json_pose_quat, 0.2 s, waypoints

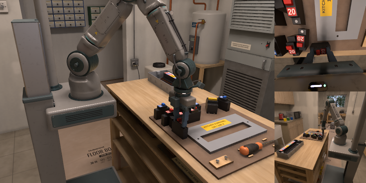R 366 -347 75, 1 0 -100, 7 -100 0, 41. Base. Camera -120 -970 521, 39 84 -38, 91 -42 0
{"arm": {"position": [0.366, -0.347, 0.075], "rotation": [0.002, 0.999, 0.037, 0.004], "gripper": 0.041}, "base": [0.000, 0.000, 0.000]}

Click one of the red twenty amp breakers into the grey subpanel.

{"arm": {"position": [0.366, -0.347, 0.112], "rotation": [0.003, 0.999, 0.036, 0.005], "gripper": 0.031}}
